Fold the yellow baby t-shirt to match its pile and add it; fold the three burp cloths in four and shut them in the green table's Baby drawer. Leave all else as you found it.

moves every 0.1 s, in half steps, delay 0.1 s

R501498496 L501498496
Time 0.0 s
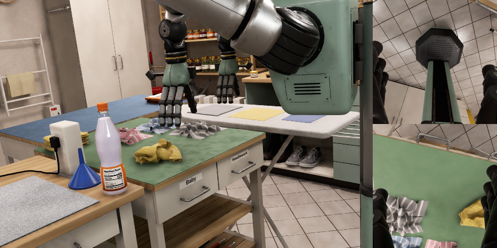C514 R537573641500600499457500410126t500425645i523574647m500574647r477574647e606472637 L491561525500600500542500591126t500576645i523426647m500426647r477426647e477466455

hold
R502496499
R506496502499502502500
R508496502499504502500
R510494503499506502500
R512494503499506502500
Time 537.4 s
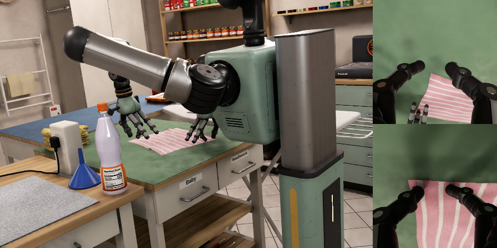C514 R512619661497600504423500437028t500476645i523603629m500522647r477602629e578533689 L441592603507599509425499567027t500523645i523397629m500479646r477397629e430505525

R515506490
R510506495
hold
hold
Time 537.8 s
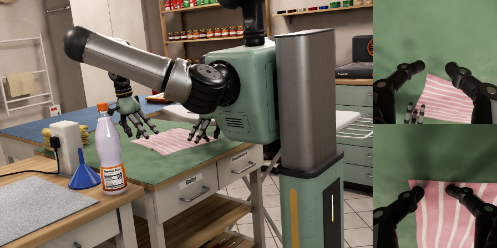C514 R514619660497600504423500437028t500477645i523603629m500522647r477602629e579533689 L441592603507599509425499567027t500523645i523397629m500479646r477397629e430505525

R503482497500496500500t500497501m500502500e502476499 L503502511500502500500t500501500m500498500
R502458499500492500500e504446493 L505506526500504500500
R497452503499486502500t500498500e505440489 L506508535498506499500
R496462505499478502500t500500499e507452490 L507508542498506499500t500501500
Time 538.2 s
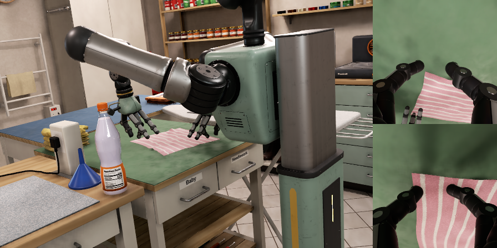C514 R514613660497600504425500434032t500474646i523603629m500524647r477602629e580528688 L441593607507599508427500568029t500524645i523397629m500477646r477397629e430505528

R495474509499472502500e505460489 L506508543499506502500
R492482514502470501500e502470492 L504510543501506502500
R491486518502468501500e501482496 L504508543502504501500
R490490520499468502500e503490497 L503506540500504500500
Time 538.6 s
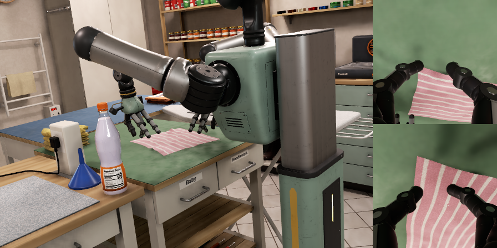C514 R512608663495600503441500419032t500475645i523603629m500524647r477602629e582518686 L442595617507599507430500571030t500524645i523397629m500477646r477397629e433506538

R489492522499468502500e502498499 L503506538500504500500
R489490524502468501500 L505508539502504501500
R487492523502468501500 L504506537502504501500
R485494525501470502500 L503506534500504500500
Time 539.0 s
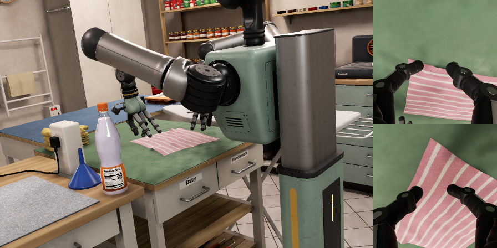C514 R510606668494600502463499407032t500475645i523603629m500524647r477602629e583517686 L443597626508599507432500574030t500524645i523397629m500477646r477397629e436507547

R486496525501470502500 L504508537500504500500
R486496525502468501500 L506508537502504501500
R487496523502468501500 L505510535502504501500
R487498523501468502500 L505510535502504501500
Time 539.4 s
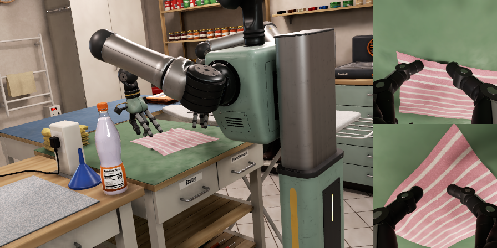C514 R506606674492600500486499401032t500475645i523603629m500524647r477602629e583517686 L444598635508599507435500576030t500524645i523397629m500477646r477397629e439509556

R487500523499468502500 L505512535500504500500
R487500523500470500500 L505512533500506500500
R486502525502470501500 L507514533
R486504525501468502500e484496497 L505514533502504501500
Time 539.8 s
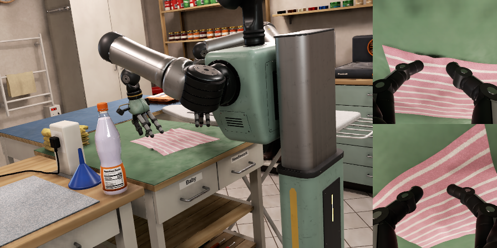C514 R503606681491600498513499401032t500475645i523603629m500524647r477602629e581518686 L445602644509599506438501578030t500524645i523397629m500477646r477397629e445512566

R487506523499468502500 L505516533502504501500
R487506523500470500500 L506518531500504500500
R485510525502470501500 L506518531500506500500
R484510527501468502500 L506518531
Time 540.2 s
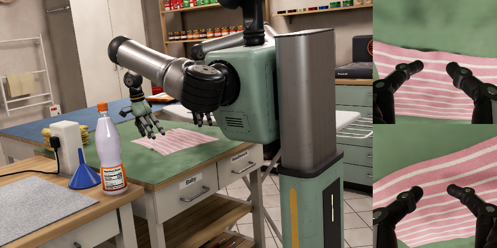C514 R500608686492600496534499406032t500475645i523603629m500524647r477602629e579517685 L445605651509599506440501580030t500524645i523397629m500477646r477397629e449515572

R487510523500470500500 L507518527502504501500
R488510519500474500500 L506516523502504501500
R490508514502482501500 L503512518
R493504510502486501500 L503508511
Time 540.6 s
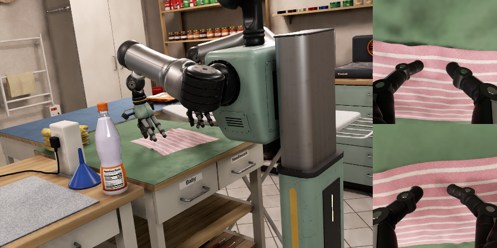C514 R497611692492600494554499416032t500475645i523603629m500524647r477602629e573518685 L446610658509599506443500582030t500524645i523397629m500477646r477397629e456520580

R498502506 L503502503
hold
R501498496 L501498496500502500500
hold
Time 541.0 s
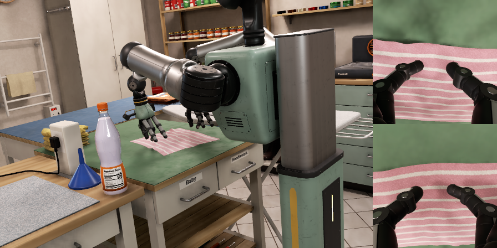C514 R496612693492600494557500418032t500475645i523603629m500524647r477602629e573518685 L447610659509599506443500582030t500524645i523397629m500477646r477397629e457521581

hold
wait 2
R499498498 L500498494
R495496496 L498500493
L498500493
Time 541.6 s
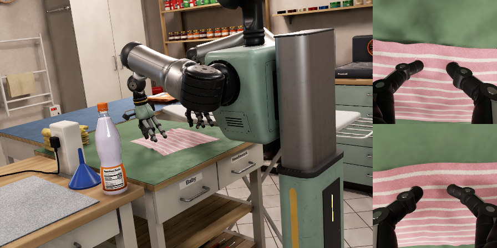C514 R496611693492600494557500418032t500475645i523603629m500524647r477602629e572518685 L447610659509599506443500582030t500524645i523397629m500477646r477397629e456521581

hold
hold
hold
R502504499 L502502499
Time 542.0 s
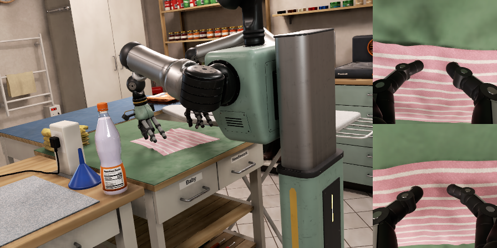C514 R496611693492600494557500418032t500475645i523603629m500524647r477602629e572518685 L446611658509599506443500582030t500524645i523397629m500477646r477397629e456521581

R504510499 L504508499499500502500
R508514500 L506514502
R510516503 L506518502499498502500
R510518503 L506518502
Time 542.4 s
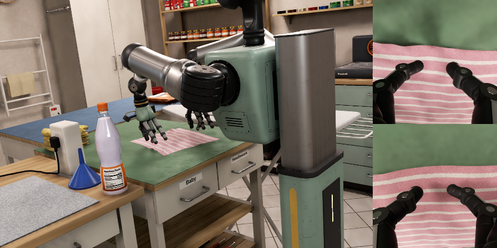C514 R497614693492600494557499418032t500475645i523603629m500524647r477602629e573519685 L447613659508600505443500582030t500524645i523397629m500477646r477397629e457522582

R508514502 L506516502
R506510500502498501500 L504510501501500502500
R504506499 L502506499
R502502499
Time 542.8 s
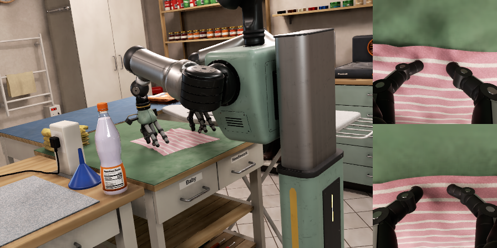C514 R498617694492600495557500418032t500475645i523603629m500524647r477602629e574521686 L448616661507600505443499582030t500524645i523397629m500477646r477397629e458525584

R501500498 L501500496
hold
hold
L502500494
R501500496 L502502494
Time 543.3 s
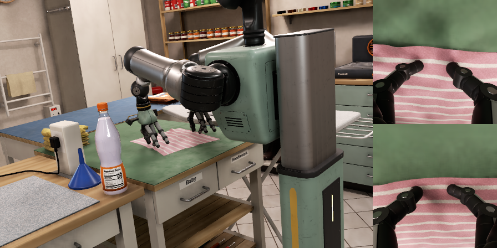C514 R498618695492600495557500418032t500475645i523603629m500524647r477602629e574521686 L448617661507600506443499582030t500524645i523397629m500477646r477397629e458525584

R501504496 L501506496
R499508498 L501508498
R499508498 L501508498
R499508498m500499500 L501508496
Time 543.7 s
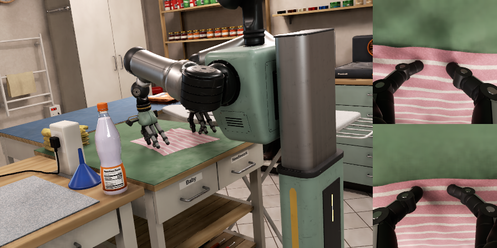C514 R498619694492600495557500418032t500475645i523603629m500524646r477602629e574522686 L448618660507600506443499582030t500524645i523397629m500477646r477397629e458525584

R499508498
Rt500503499m500496499 L501508498m500500501
Rt500507498i500497503m500489497r500495504 L501510498
Rt500512496i500493506m500482494r500494505
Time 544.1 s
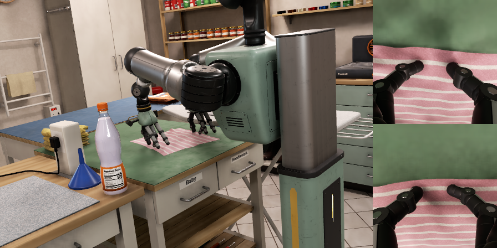C514 R499619694492600495557500418031t500475644i523603629m500524646r477602629e573522686 L448618660506600506443499582030t500524645i523397629m500477646r477397629e458526584

Rt500512497i500492506m500484495r500494505
R501506496499500498500t500508499i500493506m500493499r500494505
Rt500503501i500494505m500501502r500494505 Lm500500502
Rt500500502i500493504m500504503r500493505 Lt500501501
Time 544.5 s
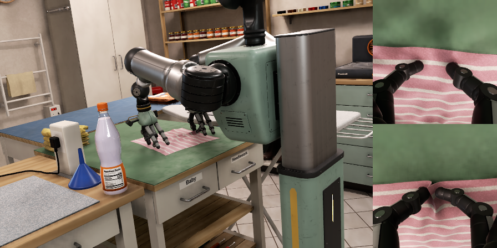C514 R498619695492600495557500418004t500486641i523595636m500507641r477595635e573522686 L448618661507600506443499582029t500524645i523397629m500477646r477397629e459526584

Rt500499502i500496503m500504503
Ri500501499m500504502r500499500
Ri500506495m500503502r500501499
Ri500508494m500503501 Lt500501500m500499501
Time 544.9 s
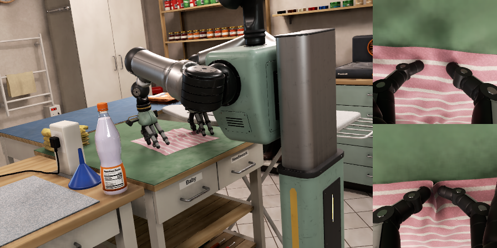C514 R498619695492600495557501418008t500485643i523589640m500511644r477589639e573522686 L448618660507600506443499582029t500524645i523397629m500478647r477397629e459526584

Ri500508494m500502501r500503498 Lt500499500m500501501
Rt500502500m500497499 L501510498t500495500m500505500
Rt500505499i500503498m500492497r500498501 L501508498
Rt500507498i500499501m500489496r500495503 L501508496498500499500t500495500m500505500
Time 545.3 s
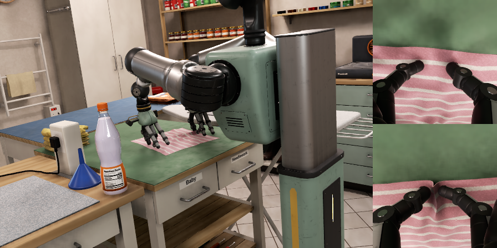C514 R498619695492600495557501418008t500486643i523594636m500512645r477592637e573522686 L448618660507600505443499582028t500524645i523397629m500478646r477397629e459526584

R504508495t500507498i500496503r500493504 Lt500494499m500504500
Rt500506499i500496503m500494498r500493504 Lt500494500m500504500
R504506495497500497500i500496503r500493504 Lm500505500
Rt500506499m500493498r500493504 Lt500495500
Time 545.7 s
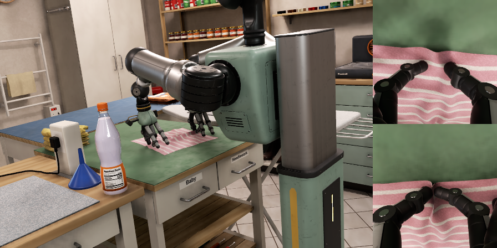C514 R498619695492600495557501418000t500488642i523591638m500506643r477585641e573522686 L448618661506600505443499582018t500520645i523397629m500484646r477397629e459526585

R504508495t500507498i500498501m500493497r500494503 L504508495497500497500t500494499m500505500
Rm500492497 Lt500494499m500505500
L504508493m500505500
Ri500497502 Lt500494500m500505500
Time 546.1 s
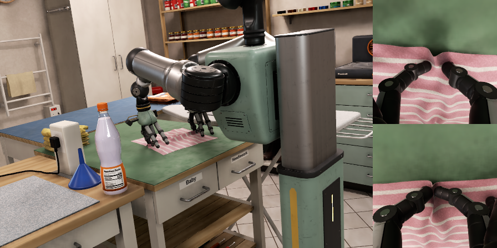C514 R498619695493600495557500418000t500489643i523588640m500506643r477579645e572522686 L448618661507600505443500582011t500517645i523397629m500489647r477397629e460526585

Ri500496502r500499500 Lm500505500
R504508495 Lt500495500m500505500
Lt500494500m500505500
Ri500497501 L504510493m500505500
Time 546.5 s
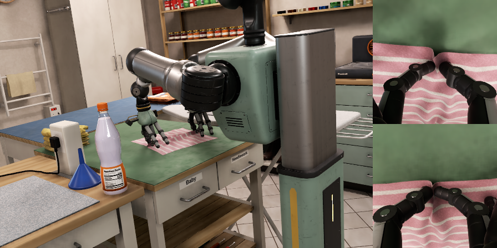C514 R498619695493600495557500418000t500489643i523584642m500506643r477577645e572522686 L448618661507600505443500582003t500514645i523397629m500494647r477397629e460526585

Ri500496502 Lt500494500m500505500
Ri500496502 Lt500493499
Ri500496502 Lt500494499m500502499
Lt500492497i500501501m500509496r500501501
Lt500488495i500504504m500515493r500504503
Ri500498501 Lt500485493i500506505m500520489r500506505
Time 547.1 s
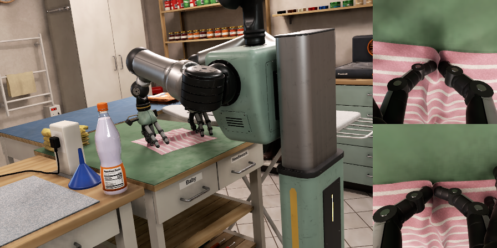C514 R498619695493600495557500418000t500489643i523580645m500506643r477578645e572522686 L448617661507600505443500582000t500513646i523398629m500495648r477398629e460526585

Li500507506m500520490r500506505
L505510491i500508506r500506505
Li500506504r500506505
R504504495 L504506493i500505503r500507505
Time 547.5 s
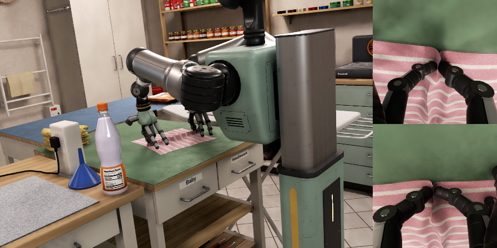C514 R498619695493600494557500418000t500489643i523579645m500506643r477578645e572522686 L448617661507600505443500582000t500513646i523407637m500496647r477405635e460526585

R504498495 L502500492i500505503r500506504
R503488497t500507498 L502492492i500506504
R503476497t500507498 L502480492i500507504r500504502
R504468495m500491496 L502472492i500505503r500504502
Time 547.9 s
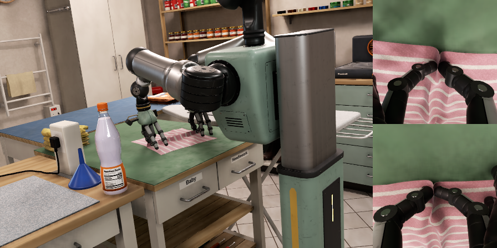C514 R498618695493600494557499418000t500489643i523578645m500506644r477578645e573521686 L448616661507600504443501582000t500513646i523413641m500496647r477411640e460525585

R504468495t500508497 L502470492500502500500i500502501r500505503
R501472496 L502474494i500502501r500505503
R501476498m500490496 L500478494
R501480498 L499482496r500502501
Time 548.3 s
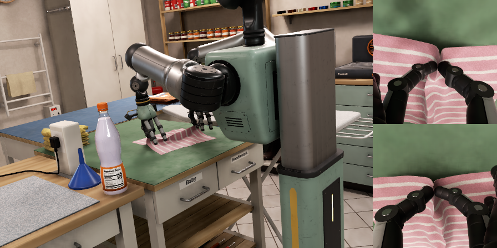C514 R499612694493600494557499418000t500490643i523578645m500506644r477578645e574519685 L448611660507600504443501582000t500513646i523417643m500496647r477416643e460522584

R501484498 L499484496501500498500
R501490496 L501490496i500501500
Lr500501500
Li500502500
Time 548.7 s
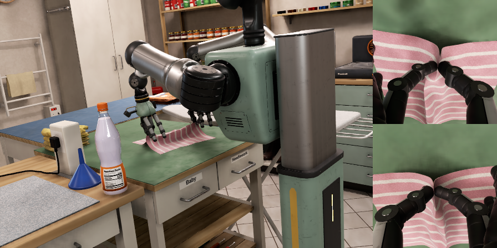C514 R499609694493600494557499418000t500490643i523578645m500506644r477578645e574517685 L448608660508600504443501582000t500513646i523419644m500496647r477418644e460520584

R501498498 Li500503501r500502500
Lr500503501
hold
hold
hold
hold
hold
hold
hold
hold
Rt500508497
hold
hold
hold
hold
Rt500508497
hold
Rm500489495
hold
Rt500509496
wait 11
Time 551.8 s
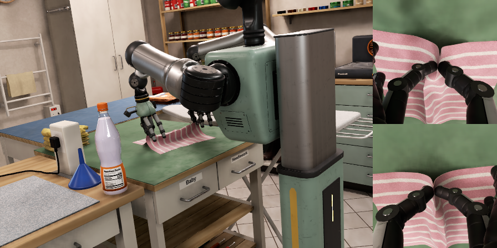C514 R499609694493600494557499418000t500490644i523578645m500507644r477578645e574517685 L448608660508600504443501582000t500513646i523422645m500496647r477422645e460520584

hold
hold
hold
hold
hold
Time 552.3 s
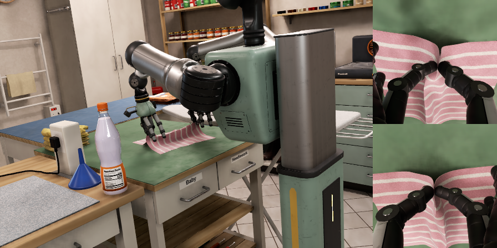C514 R499609694493600494557499418000t500490644i523578645m500507644r477578645e574517685 L448608660508600504443501582000t500513646i523422645m500496647r477422645e460520584

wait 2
R501496498 L502496494
R499486498 L502488494
R499474496 L499476496
R501464496 L501464496
R501456498502502501500 L501454496
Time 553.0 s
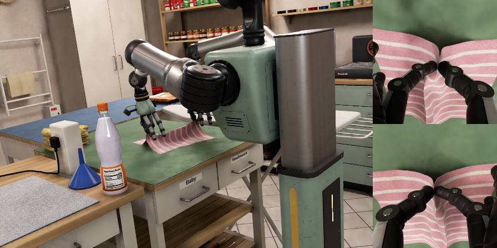C514 R499605694493600494557499418000t500490644i523578645m500507644r477578645e575516684 L448605660508600504443501582000t500513646i523422645m500496647r477422645e461518583

R498450499e495474490 L499450496501500502500
R499452498e490464485 L500452494
R499452498e490460483 L500454494500498500500
R498450499 L500452494500498500500
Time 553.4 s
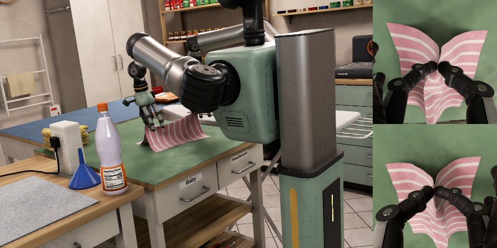C514 R498595695493600495557500418000t500490644i523578645m500507644r477578645e575508682 L448594660507600505443500582000t500513646i523422645m500496647r477422645e463512583

R496448499502498499500 L500450494500498500500
R495446496e487468482 L498446493500498500500
R491450495500496500500e484462477 L496450491500498500500
R489456495500496500500e481468480 L494458486500496500500e514474496
